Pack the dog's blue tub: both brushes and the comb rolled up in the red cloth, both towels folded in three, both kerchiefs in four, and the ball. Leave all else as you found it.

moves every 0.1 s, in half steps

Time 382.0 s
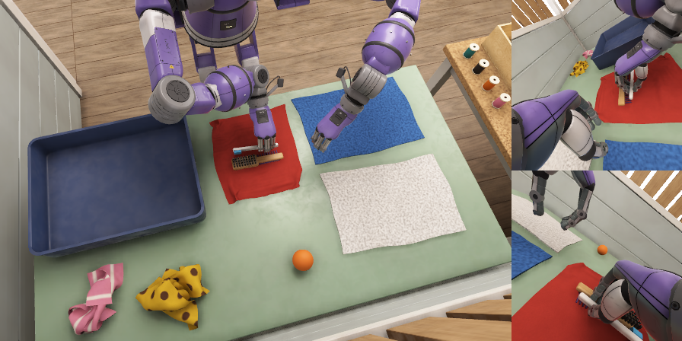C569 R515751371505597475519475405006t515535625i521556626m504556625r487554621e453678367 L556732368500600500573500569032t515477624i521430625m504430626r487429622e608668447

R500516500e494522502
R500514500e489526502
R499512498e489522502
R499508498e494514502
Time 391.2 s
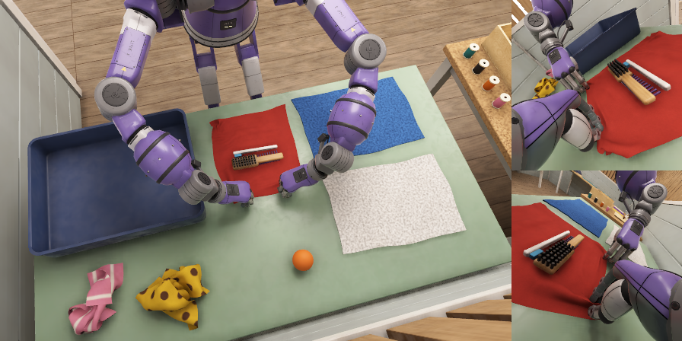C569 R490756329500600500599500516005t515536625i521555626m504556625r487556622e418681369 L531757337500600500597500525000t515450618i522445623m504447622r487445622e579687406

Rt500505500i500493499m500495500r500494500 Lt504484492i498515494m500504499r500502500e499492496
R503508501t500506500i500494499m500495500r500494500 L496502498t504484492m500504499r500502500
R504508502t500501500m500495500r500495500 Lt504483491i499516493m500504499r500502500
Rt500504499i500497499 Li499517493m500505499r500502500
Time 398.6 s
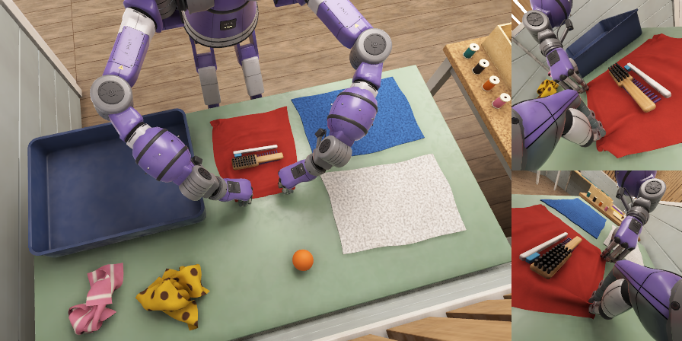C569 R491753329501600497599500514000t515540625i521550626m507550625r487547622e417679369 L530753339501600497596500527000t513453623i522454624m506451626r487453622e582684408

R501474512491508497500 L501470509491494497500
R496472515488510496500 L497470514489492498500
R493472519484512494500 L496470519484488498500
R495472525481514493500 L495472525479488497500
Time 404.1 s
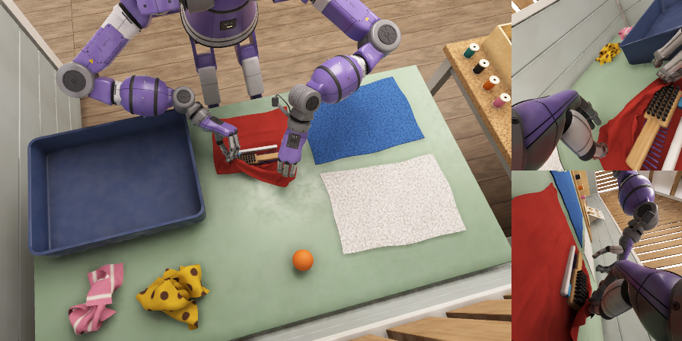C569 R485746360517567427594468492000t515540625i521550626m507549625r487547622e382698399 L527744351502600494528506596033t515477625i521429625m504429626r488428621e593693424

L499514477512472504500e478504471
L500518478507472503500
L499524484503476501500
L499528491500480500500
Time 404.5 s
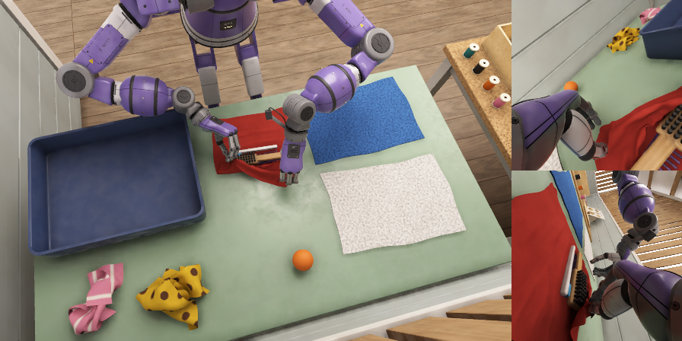C569 R485746360517567427594468492000t515540625i521550626m507549625r487547622e382698399 L527748346500600501508499600033t515477625i521429625m504429626r488428621e588696418

L499518496
L499508498499496498500
hold
hold
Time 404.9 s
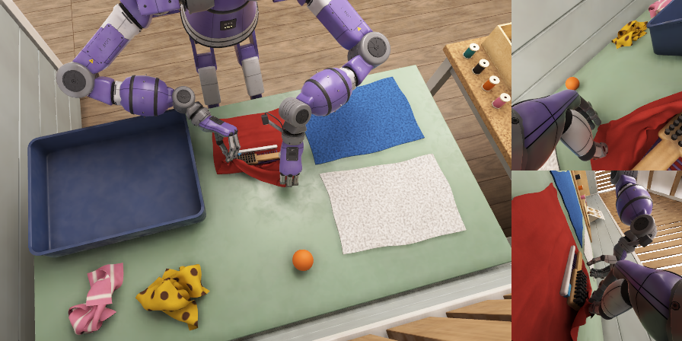C569 R485746360517567427594468492000t515540625i521550626m507549625r487547622e382698399 L527750346500600500503500600033t515477625i521429625m504429626r488428621e587697418

hold
hold
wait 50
L502504492500496500500t500497499i500501500m500502499r500502500
L503508483500492500500t501491498i500504499m500504499
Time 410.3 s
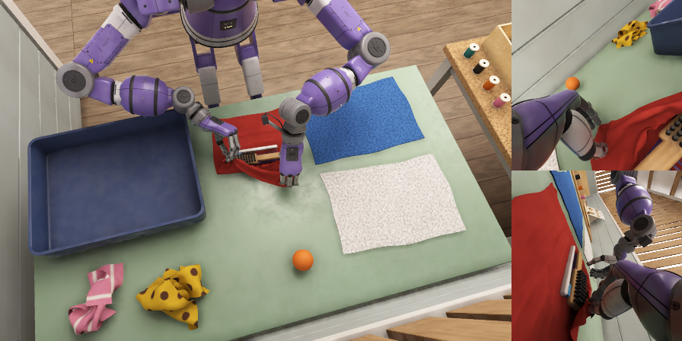C569 R485746360517567427594468492000t515540625i521550626m507549625r487547622e382698399 L527750345500600500502500600032t515477624i521430625m504429626r488429621e586698418

L504510481500490500500t500497500i500501500m500502500
L504510481500488500500t501492498i500504499m500502499
L504508481500488500500t500504501i500499501m500499500
L502508482500490500500
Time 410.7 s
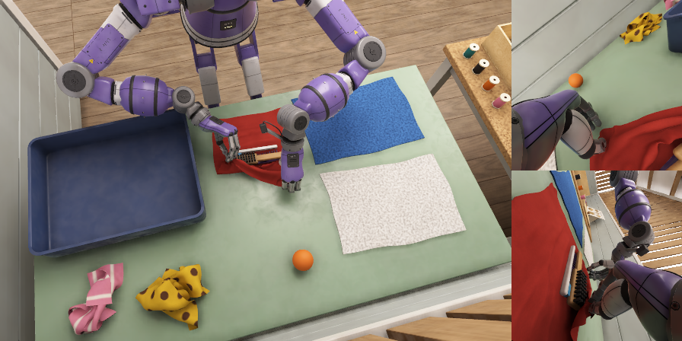C569 R485746360517567427594468492000t515540625i521550626m507549625r487547622e382698399 L528752341500600500493500600022t516470623i521433625m504432625r488430621e583699415

L499506488
L501502497500498500500
L500500500
hold
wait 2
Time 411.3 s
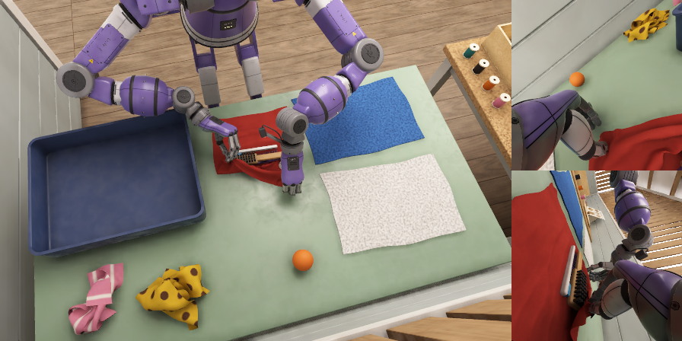C569 R485746360517567427594468492000t515540625i521550626m507549625r487547622e382698399 L528753339500600500491500600029t515475624i521431626m504431625r488430621e582700415

L500510500
L500518500
L500520500
L500516500
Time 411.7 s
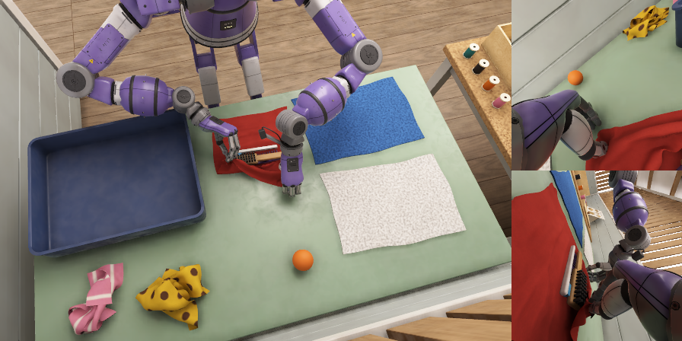C569 R485746360517567427594468492000t515540625i521550626m507549625r487547622e382698399 L528756339500600500491500600029t515475624i521431626m504431625r488430621e582701415

L500510500
L501508502500500500500
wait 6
Li501499499
Lt499500500
Li501499500
hold
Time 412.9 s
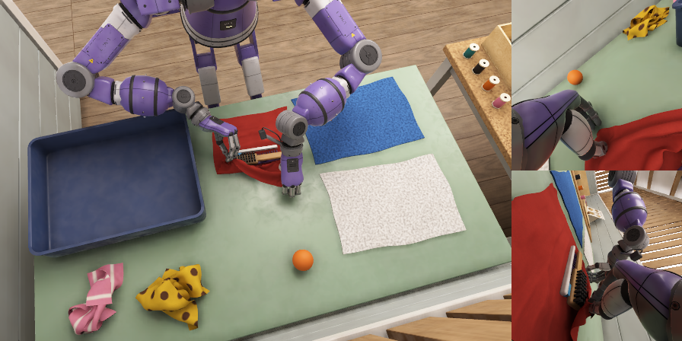C569 R485746360517567427594468492000t515540625i521550626m507549625r487547622e382698399 L528756339500600500491500600029t515475624i521431625m504431625r488430621e582701415

Li499500500
Li499501500
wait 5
Lt500501501
Li500500501
hold
hold
hold
Li500499499
L499508503t500494499i500507499m500505500r500504500
L501508504i500506500
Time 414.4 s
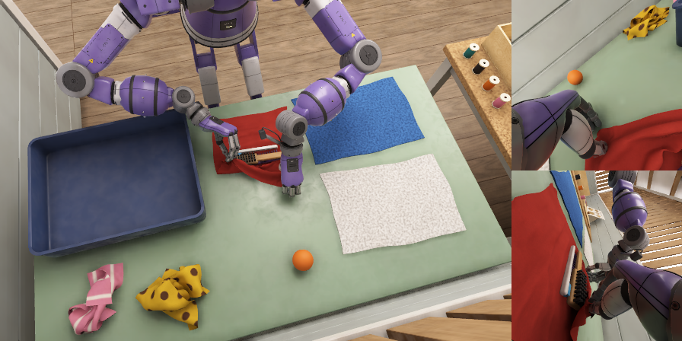C569 R485746360517567427594468492000t515540625i521550626m507549625r487547622e382698399 L528756339500600500491500600027t515474625i521433625m504432625r488431621e582701415

L500508507t500494500m500505500r500505500
Lt500495500i500505500m500505500r500505500
L500508507t500496500i500506500m500505500e503496501
L500508507t500494500i500506500m500505500r500505500
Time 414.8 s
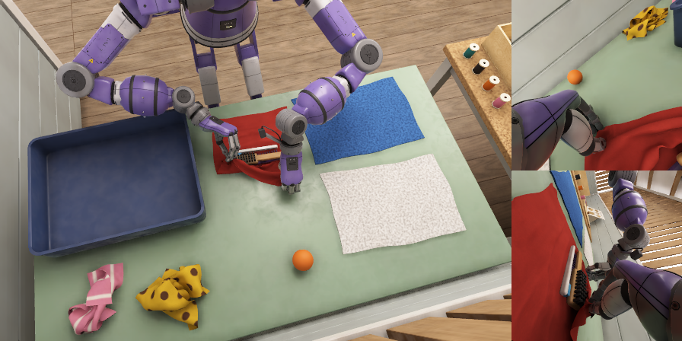C569 R485746360517567427594468492000t515540625i521550626m507549625r487547622e382698399 L527756340500600500491500600013t515468625i521441626m504440625r488438621e582701415

L500508507i500506500m500505500r500505500
L501508509t500494500i500507499m500505500r500505500
L501508509t500494500i500508499m500505500r500505500
L500508507t500494500i500507499m500505500r500505500
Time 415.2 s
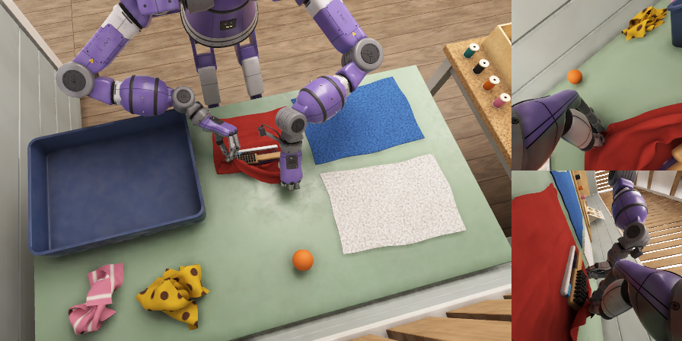C569 R485746360517567427594468492000t515540625i521550626m507549625r487547622e382698399 L527756342500600500491500600000t515462625i521447626m504446625r488444622e583701416

L502508506t500494500i500506499m500505500r500505500
L502508506t501493500m500506500r500505500
L502508506t500497499i500504499m500504499r500505500
Lt501487495i499511496m500504497r500505500
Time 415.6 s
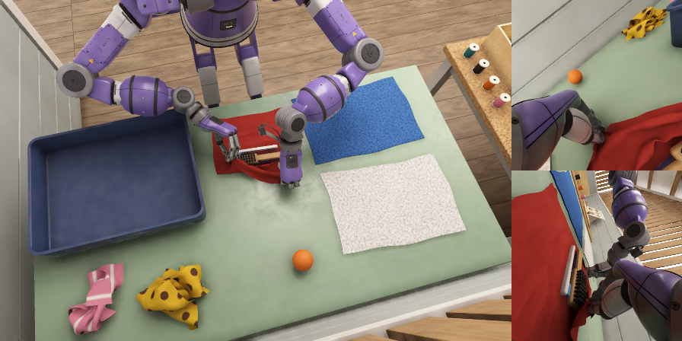C569 R485746360517567427594468492000t515540625i521550626m507549625r487547622e382698399 L527756342500600499491501600000t515460626i522447626m504450626r487451622e583701416

L502510506t502476490i498517493m501507496
Lt504468485i497522490m501509495
Li495520491
hold
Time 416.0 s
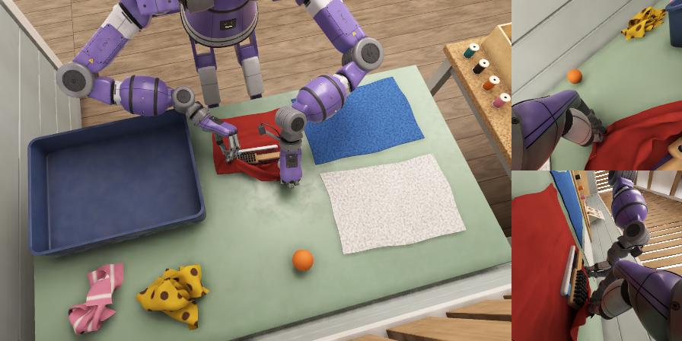C569 R484746360517567427594468492000t515540625i521550626m507549625r487547622e381698399 L527756343500600500491500600000t513458625i522448626m503450625r488453622e583701416

Lt505470486i496521491
hold
hold
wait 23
L501496504500500500500
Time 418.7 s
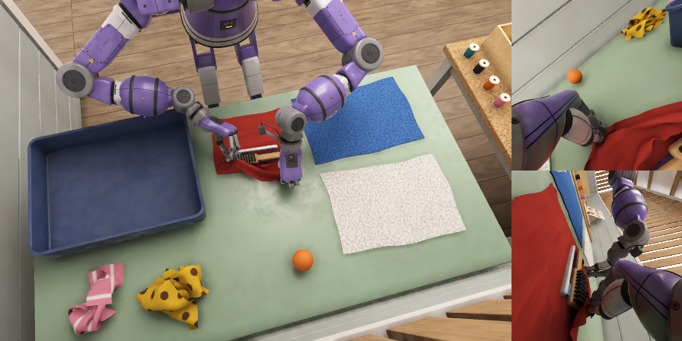C569 R485746360517567427594468492000t515540625i521550626m507549625r487547622e382698399 L527756343500600500491500600000t514458625i523449626m503450625r488453622e583701416

L497486507497502499500
L496476508494504499500
L496474512494506499500
L498470516494508499500
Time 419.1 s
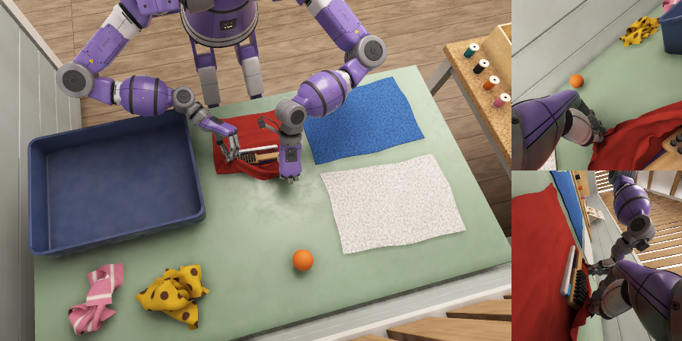C569 R485746360517567427594468492000t515540625i521550626m507549625r487547622e382698399 L527751345500600496495504600000t514458625i523449626m503450625r488453622e585700418

L500468522493508500500
L499470527490510500500
L500474532490510500500
L500480536488512501500
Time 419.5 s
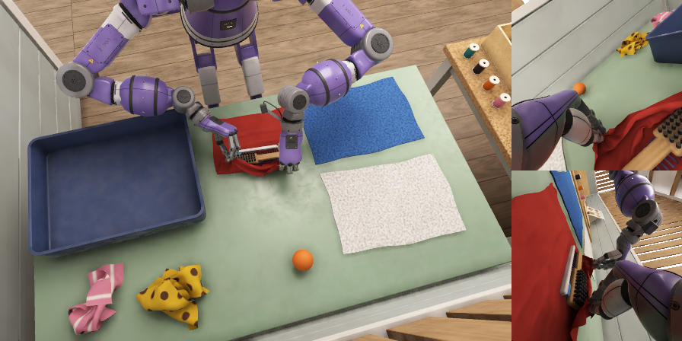C569 R485746360517567427594468493000t515540625i521550626m507549625r487547622e381698399 L526745351500599488502512599000t514458625i523449626m503450625r488453622e590698422

L500486539487514502500e529492536
L499494542487516502500
L499496542487516502500
L500498543487516502500
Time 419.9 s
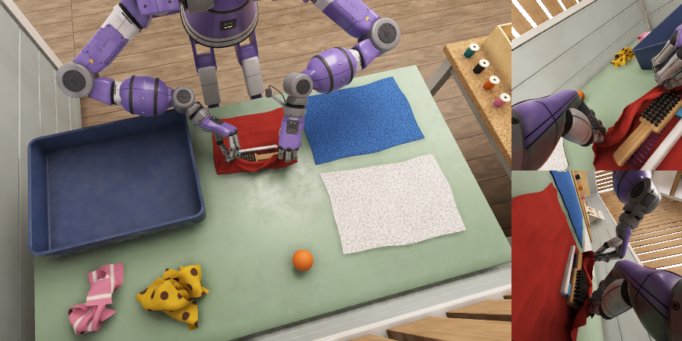C569 R485746360517567427594468492000t515540625i521550626m507549625r487547622e381698399 L526743359497597478513522597000t514458625i523449626m503450625r488453622e596697431

L499500542488514501500
L499504534489512502500
L499506527492512503500
L500510524494510502500
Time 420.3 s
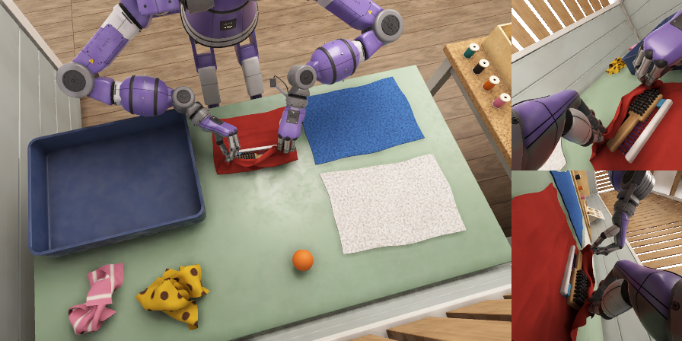C569 R485746360517567427594468493000t515540625i521550626m507549625r487547622e381698399 L526744366493596471522530593000t513458625i523449626m503450625r488453622e600698440

L498512526494510502500
L500516524494508502500
L501518519494506502500
L498512511
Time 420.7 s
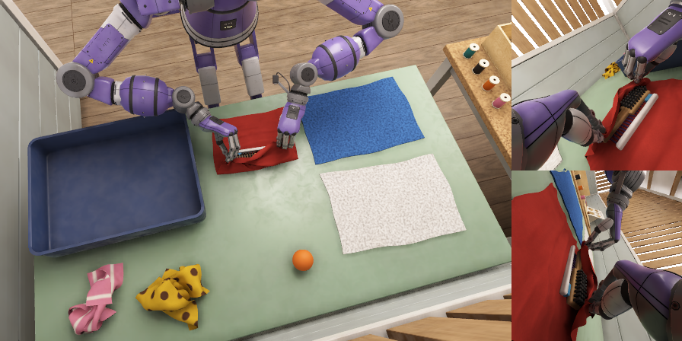C569 R485746360517567427594468492000t515540625i521550626m507549625r487547622e381698399 L526747371490594468527534590000t513458625i523449626m503450625r488453622e602699446

hold
L500500500
hold
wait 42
R498498501502502499500 L507498503500502500500
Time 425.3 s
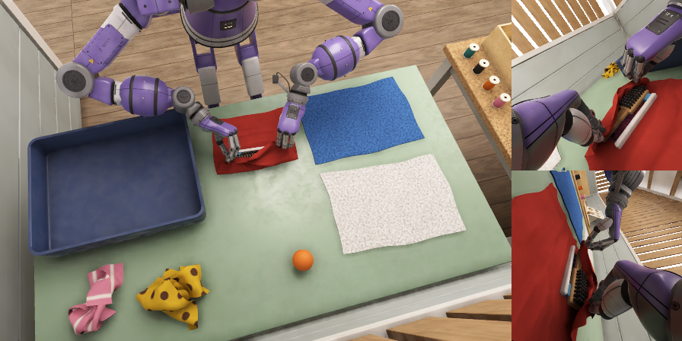C569 R485746360517567427594468492000t515540625i521550626m507549625r487547622e381698399 L526747371490594468527534590000t513458625i523449626m503450625r488453622e602699447

R497496502503502498500 L512498504500504500500
R498496504503502498500 L513498505
R497496507504502499500 L513498508500504500500
R496496508506504498500 L509500510500506500500
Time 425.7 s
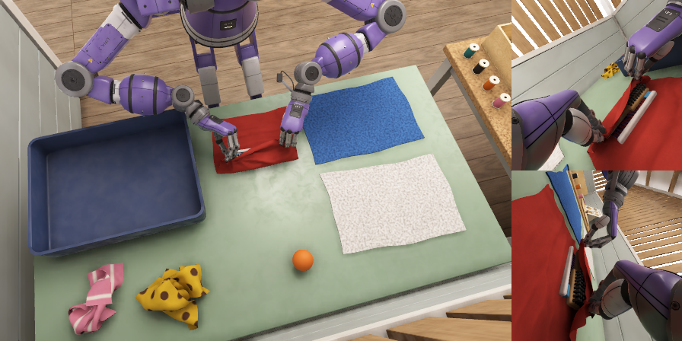C569 R484745361517568429594467490000t515540625i521550626m507549625r487547622e381698399 L528747372489594468529534589000t513458625i523449626m503450625r488453622e604696450

R495498511506504498500 L508502512
R495502513505504497500 L503504512500504500500
R495504513503502498500 L501504512500504500500
R496504512503502498500 L499506513500504500500
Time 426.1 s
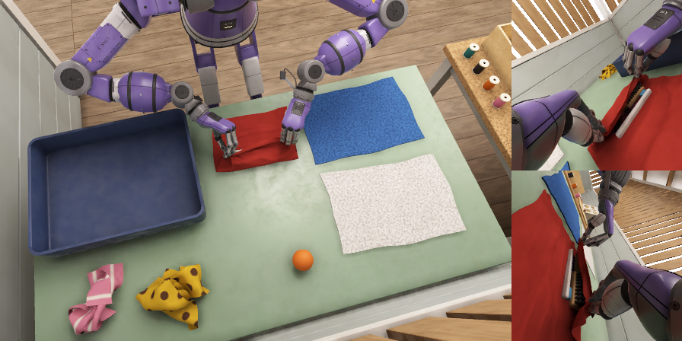C569 R483745363516571431593465486000t515540625i521550626m507549625r487547622e380698400 L529747375488594468532534588000t513458625i523449626m503450625r488453622e605695453

R496504512e500496500 L499506513e503494505
R498502508e501496497 L500504507
hold
hold
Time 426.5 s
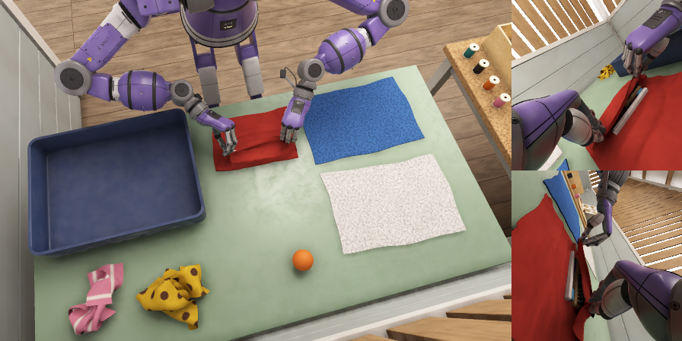C569 R483746365516571432593465485000t515540625i521550626m507550625r487547622e380697400 L529748377488594468533534588000t513458625i523449626m503450625r488453622e605694453

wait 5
R498504501 L499504503
R499508503 L499508506
R498510504 L499510506
R498510504 L499510506
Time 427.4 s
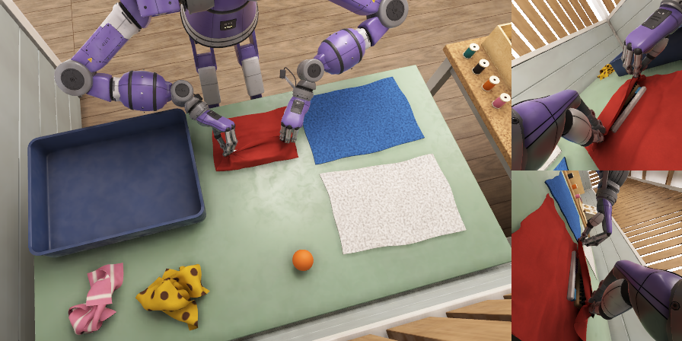C569 R482747366516571432593465485000t515540625i521550626m507550625r487547622e380698401 L529749377488594468533534588000t513458625i523449626m503450625r488453622e605695454

R498510504 L498510504
R499508503 L498510504
L499506503
R500502500 L501502502
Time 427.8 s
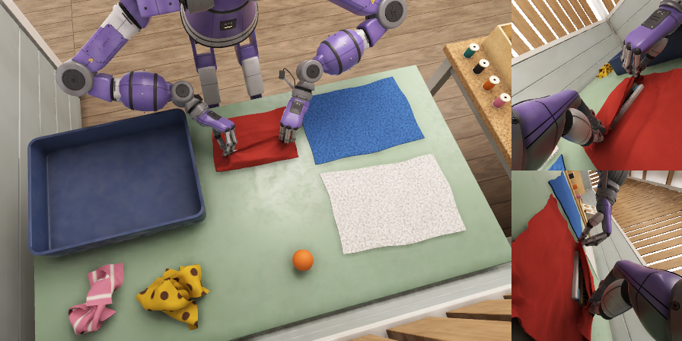C569 R482748366516571432593465485000t515540625i521550626m507550625r487547622e380699401 L528751378488594468533534588000t513458625i523449626m503450625r488453622e605696454

hold
hold
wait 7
Rt504535482i497479490m498491495r500501500 Lt505471487i496518492m501508496r500499500
Rt503521490i499491495m498500497r499508501 Lt503485493i497507496m501499498r499492501
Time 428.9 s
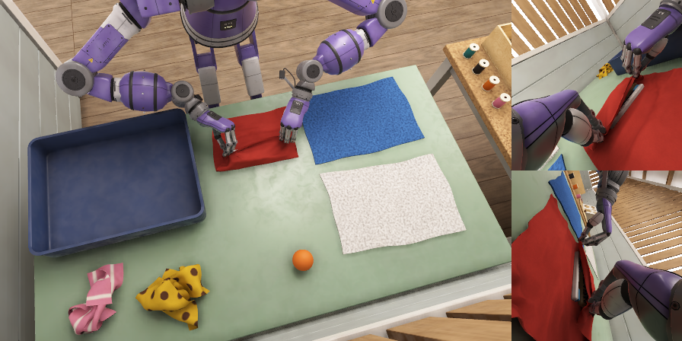C569 R482749366516571432593465485000t515540625i521550626m505550625r487547622e380699401 L528751378488594468533534588000t513458625i523449626m503450625r488453622e605696454

Rt501497498i500510500m498514500r499521502 Lt502506499i499490500m501486500r500486501
Rt500483500i499519500m500516500r499522501 Lt502519500i499482500m500481501r499476501
Rt500479501i499520500m500518501r501512499 Lt503522500i499481499m501482500r501483500
Rt499484501i499513500r501506498 Lt500515500i499488499m501491500r501491499
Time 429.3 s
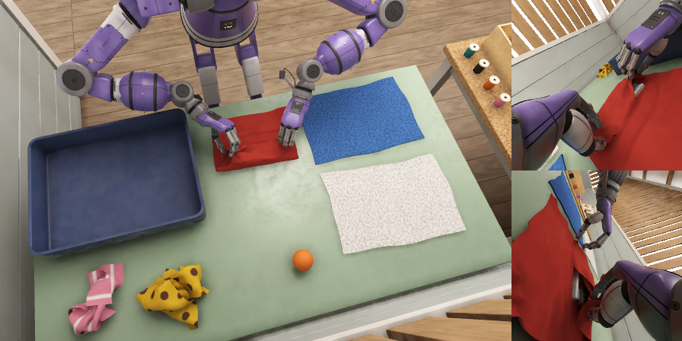C569 R482749366516571432593465485024t515528624i521567626m504566625r487569623e380699401 L529751378488594468533534588026t515473624i521433626m503432625r487431623e605696454

Rt500495500i500504499 Lt500505500i500496500r501498499
Rm500501500
Ri500499500 Li500501500
hold
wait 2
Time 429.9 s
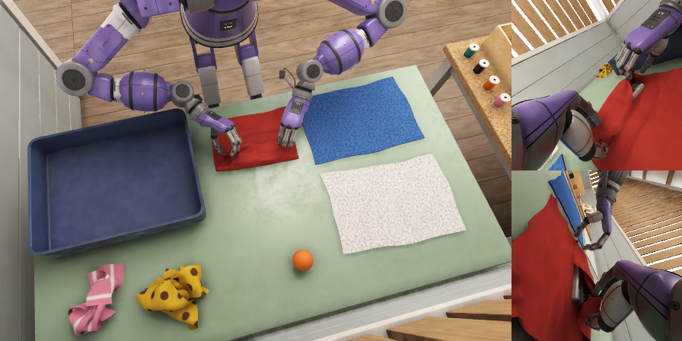C569 R482749366516571432593465485033t515522624i521571625m504571625r487571622e380699401 L529751378488594468533534588034t515478624i521429625m505429625r488429622e605696454

R499500503503500501500 L501500502
R499500506504500502500 L502500503502502499500
R497500507504500502500 L502498506506504498500
R497498509507500503500 L498496508509506496500
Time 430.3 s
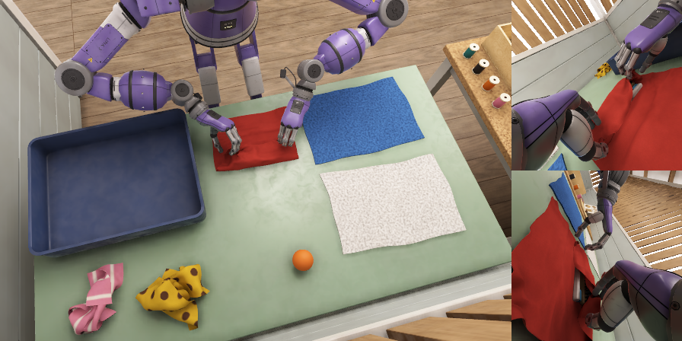C569 R482749367515574434593467484033t515523624i521571625m504571625r487571622e380698401 L529751379488595471535531588034t515478624i521429625m505429625r488429622e605695454

R497498509509498503500 L498498511509508496500
R498496511512498504500 L498496511509508496500
R496494512516498506500 L500494510511510495500
R494490509522496507500 L499490513513514494500
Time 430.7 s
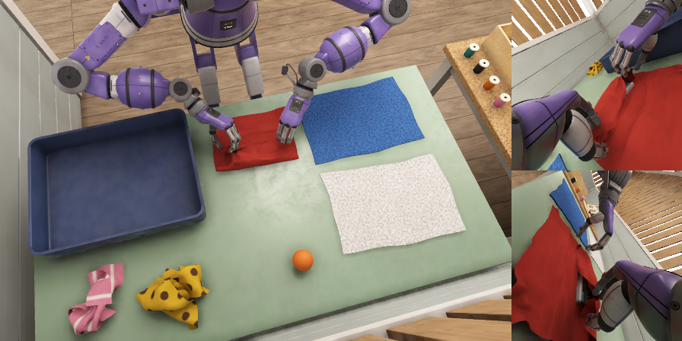C569 R481748370514579441594471483033t515523624i521571625m504571625r487571622e379695400 L528750382490597478541524588034t515478624i521429625m505429625r488429622e606692453

R494484509526494509500 L499484513513518494500
R496478508527494511500 L498480511513520494500
R496474505528492510500 L498478508511520495500
R495474503528492510500 L498478508508518494500
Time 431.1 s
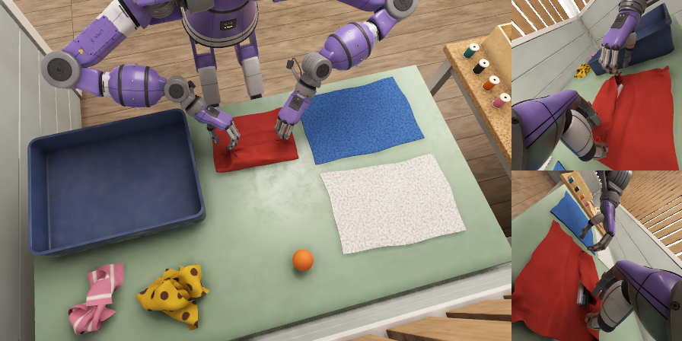C569 R480743372510591460597482483033t515523624i521571625m504571625r487571622e378687397 L528746385493599489556513582034t515478624i521429625m505429625r488429622e607686450

R495474503528492510500 L500478507508518494500
R497474502528492510500 L500478507508518494500
R498478501526494509500 L499480506507516496500
R498486501 L499490503503510498500
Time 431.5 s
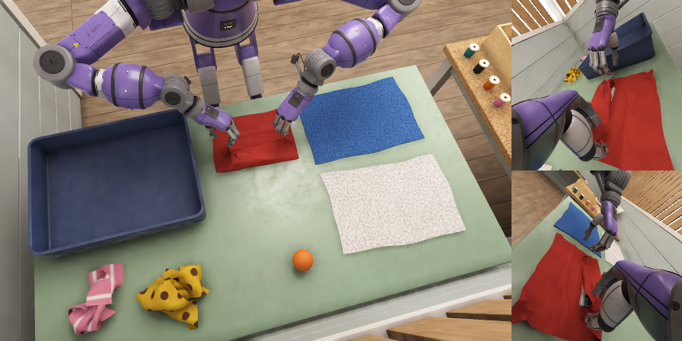C569 R479739373505598478599492486033t515523624i521571625m504571625r487571622e380679393 L528741386495600494566507575034t515478624i521429625m505429625r488429622e608681449

R498496501506500501500 L500498500
hold
hold
R497502517507492503500t500503500i500496500m500497500r500496500e501486497 L498500516502514499500t500496500i500503500m499503500r500504500
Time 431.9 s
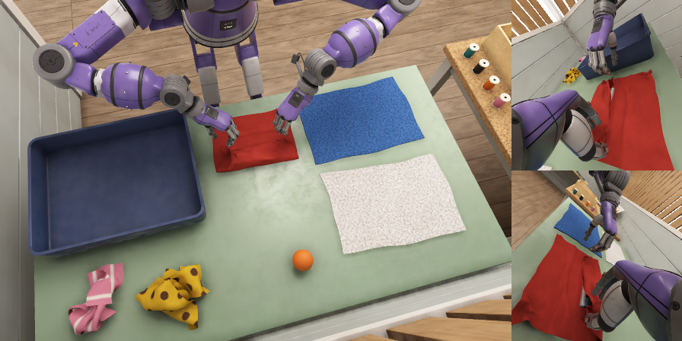C569 R478739374505598480599493486033t515523624i521571625m504571625r487571622e380678393 L528741387495600495567507574034t515478624i521429625m504429625r488429622e608681448

R492504534516482506500t500504500i500498500m500499500 L497502531504528495500t500496499i500501500m500501500
R491508540519478507500t501515497i500492498m500496499 L495504539504534495500t501487497i500506499m500503499
R491510540519478507500t500502500i500498500m500497500 L495506539505534497500t499500500i500500501m500501500e500484500
R491512540516478506500t500509498i500494499m500497500 L495506539505534497500t500493498i500504499m500503499
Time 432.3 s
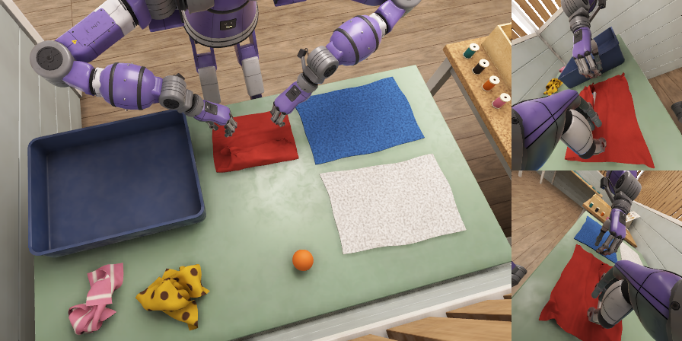C569 R476740383502600494600498502020t516531623i521565625m504567625r487567622e380675392 L527742395498600498584502555024t515471623i521433625m504431625r488433622e608678450

R489516541513478505500t499495502i500502501m500500501 L495508539504534495500t499504502i500500501m500501501
R489522541509480503500 L495512539502530496500t500497500i500504499m500501500
R491524537504484502500 L496516537502526499500t501488497i500508498m500503499
R494526533501486502500 L496522534500524500500t500503500i500499500m500501500
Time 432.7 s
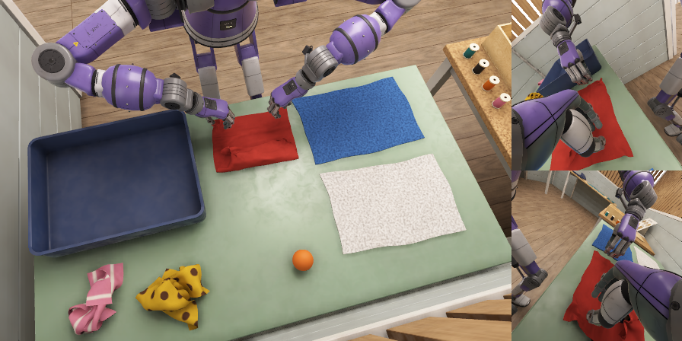C569 R474745392500600499599500516024t515528625i521566625m504567625r487567622e380676392 L526745404500600500594500535012t516463622i521439624m504434624r488433622e609677451

R495528528500488500500t500499500 L497526528500520500500
R496530522500490500500 L498528523502516499500
R496532519500492500500 L496528519503514501500t500504501
R498520511 L498518511501508502500
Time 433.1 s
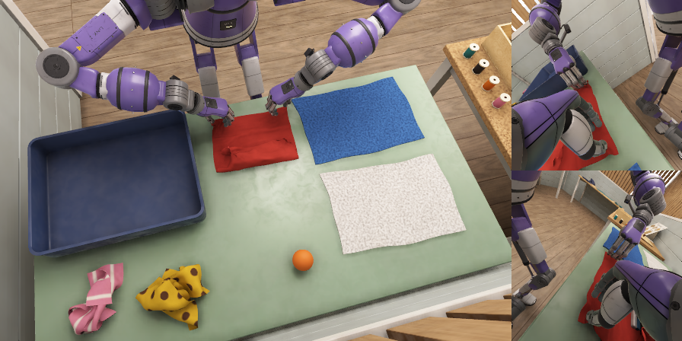C569 R473752397500600499597500523025t515527625i521566625m504567625r487567622e380679392 L526751409500600500597500523025t515473624i521434625m504433625r488433622e608679451

R499506503 L501506504
hold
L500500500
hold
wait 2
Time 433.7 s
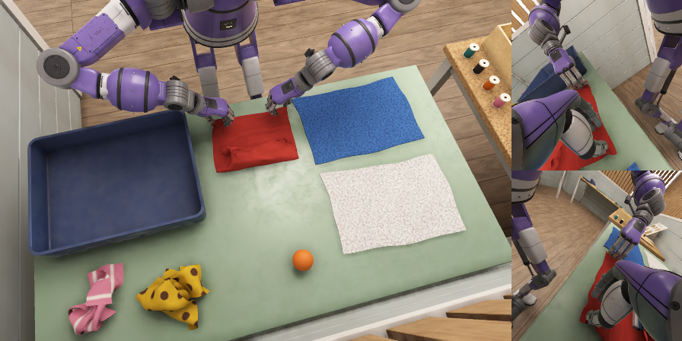C569 R473752397500600499597500523025t515527625i521566625m504567625r487567622e380680392 L526752409500600500597500523025t515474624i521434625m504433625r488433622e608680451

R502514499 L499514496
R505528497 L500528493
R503528498 L501528494
R500520500 L501520497
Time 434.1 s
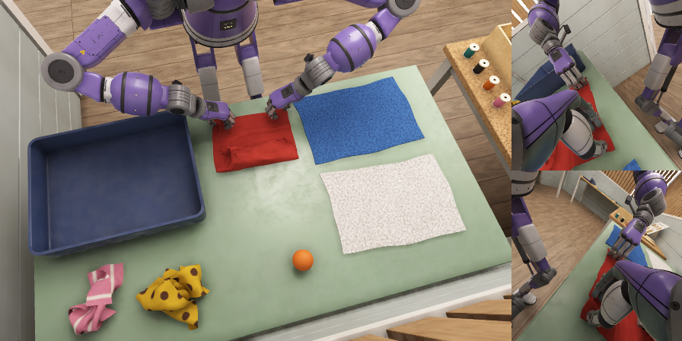C569 R474756396500600499597500523025t515527625i521566625m504567625r487567622e382682391 L526756408500600500597500523025t515474624i521434625m504433625r488433622e608681449

R500512500 L500510500
R500510500 L500506500t500499500
hold
Rt501500500 Li500499500
Ri501501500
hold
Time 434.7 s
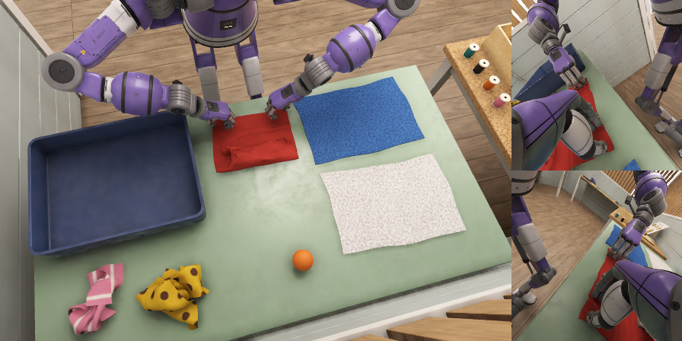C569 R474756396500600499597500523025t515526624i521566625m504567625r487567622e382682391 L526756408500600500597500523025t515474624i521434625m504434625r488433622e607682449

Rt501504500i500498500m500497500r500497500 Lt500497500i500501500m500502500r500503500
R500510500t501505500i500496500m500495500r500495500 L497506499t500495500i500503500m500504500r500505500
R503510501m500495500r500495500 L497506499500500500500m500504500r500505500
R504510502t500501500i500496500m500495500r500495500 L496506498t500494500i500504500m500505500r500505500
